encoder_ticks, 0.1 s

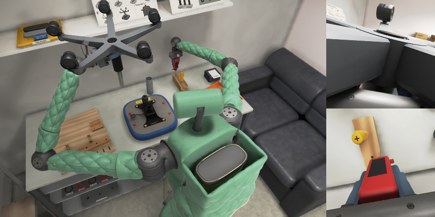R joints 86 48 -86 68 -93 89 -152, 953 -490 1031, -1 1 -100, 15 99 0, 42. L joints 81 54 -32 121 142 -44 -18, 531 144 1632, -4 -100 7, -100 4 0, 49. Torso joints 732. Base. Camera -407 455 2251, 58 -34 -74, -53 -85 -3
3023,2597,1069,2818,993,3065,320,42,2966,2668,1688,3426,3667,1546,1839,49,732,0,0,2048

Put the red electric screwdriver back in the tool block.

3032,2599,1057,2778,997,3055,291,32,2975,2666,1685,3421,3666,1543,1844,40,731,0,0,2048
